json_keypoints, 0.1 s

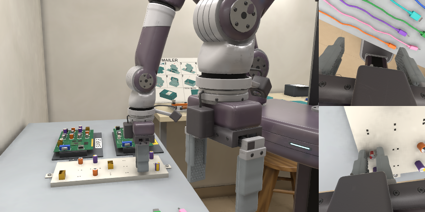R 369 -223 18, 0 0 -100, -29 -96 0, 19. L 430 149 132, 0 0 -100, 0 -100 0, 94. Base. Camera 688 447 319, -47 -86 -19, -88 48 0
{"right": {"points": [369.3, -222.4, 138.4, 374.6, -204.0, 18.4, 363.3, -241.1, 18.5]}, "left": {"points": [430.2, 149.2, 251.9, 430.0, 92.4, 131.8, 430.0, 206.4, 132.0]}, "base": [0.0, 0.0, 0.000]}

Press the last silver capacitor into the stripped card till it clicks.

{"right": {"points": [368.8, -222.7, 137.0, 374.3, -204.2, 16.9, 363.0, -241.3, 17.0]}, "left": {"points": [429.8, 149.3, 252.0, 429.6, 92.4, 132.0, 429.6, 206.4, 132.0]}, "base": [0.1, -0.1, 0.000]}
